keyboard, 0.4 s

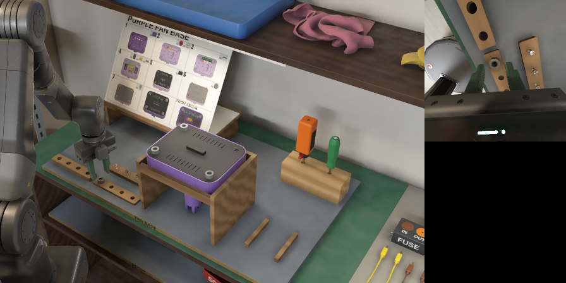R -344 1067 1249, 0 100 0, 77 0 64, 36. Camera 1908, 0 61 79, 100 1 0

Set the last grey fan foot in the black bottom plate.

> f22 s1
